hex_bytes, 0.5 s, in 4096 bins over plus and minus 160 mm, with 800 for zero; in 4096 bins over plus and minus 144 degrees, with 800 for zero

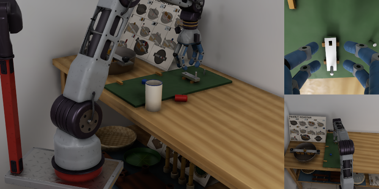R 196 583 1728, 1 100 1, 83 -1 55, 41, tips 18 -29 147, 18 28 147, -18 28 146, -18 -28 146. Camera 656, 1 38 92, 100 -2 0

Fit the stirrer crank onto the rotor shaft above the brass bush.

7EF7F58778028037F8B1D80581E8078007E87FF8007F3804800800800
